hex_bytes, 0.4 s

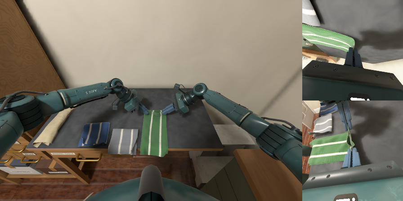R 70 479 441, -77 64 -1, -1 1 100, 3. L -28 474 440, 64 77 -1, 1 0 100, 3. Base. Head 0 42. Camera 1380, 0 67 74, 100 0 0

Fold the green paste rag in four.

800800800800800800F5D7F7802800800800800F5C800800800800800
